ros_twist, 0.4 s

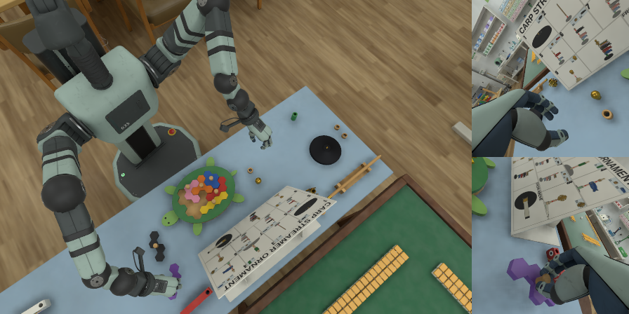R 608 -282 788, 0 -1 -100, 84 53 0, 7, tips 13 28 104, 20 48 105, 5 47 105, -8 34 51. L 506 246 874, 1 0 -100, -98 -18 -1, 26, tips 13 -20 105, 20 -59 105, 6 -59 105, -8 -33 55. Base. Camera 732 -116 1797, -25 27 -93, 73 68 0

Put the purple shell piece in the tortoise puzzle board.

right_twist: {linear: {x: -0.199, y: 0.128, z: 0.050}, angular: {x: 0.00, y: -0.01, z: -0.19}}
right_gripper: {position: 0.000}
right_thumb: {thumb_x: 0.001, thumb_y: 0.003, thumb_z: 0.000}
right_index: {index_x: 0.000, index_y: 0.000, index_z: 0.000}
right_middle: {middle_x: 0.000, middle_y: 0.000, middle_z: 0.000}
right_ring: {ring_x: 0.000, ring_y: 0.001, ring_z: -0.002}
left_twist: {linear: {x: 0.000, y: 0.000, z: 0.000}, angular: {x: 0.00, y: 0.00, z: 0.00}}
left_gripper: {position: 0.026}
left_thumb: {thumb_x: 0.000, thumb_y: 0.000, thumb_z: 0.000}
left_index: {index_x: 0.000, index_y: 0.000, index_z: 0.000}
left_middle: {middle_x: 0.000, middle_y: 0.000, middle_z: 0.000}
left_ring: {ring_x: 0.000, ring_y: 0.000, ring_z: 0.000}
cmd_vel: {linear: {x: 0.000, y: 0.000}, angular: {z: 0.000}}
